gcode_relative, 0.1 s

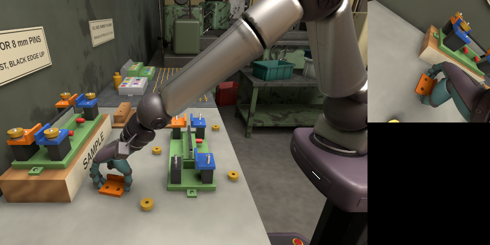R 664 82 14, 0 0 -100, 97 -25 0, 53, tips 15 12 124, 24 80 125, 7 80 125, -9 40 59, -21 41 54. Base. Camera 502 531 408, -3 -90 -44, -100 2 1

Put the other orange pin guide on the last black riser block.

G91 G1 X-0.9 Y-0.1 Z2.9 A0.0 B0.0 C0.0 S37.8
